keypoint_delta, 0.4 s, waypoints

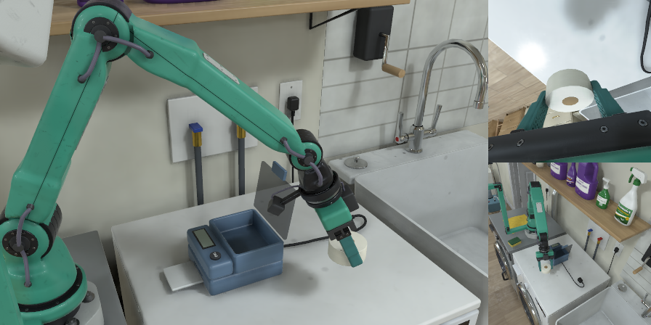R 183 523 687, 42 91 6, -13 0 99, 66. Camera 1498, 0 46 89, 100 1 0

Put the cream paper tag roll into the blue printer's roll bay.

R343485506503501518493501496
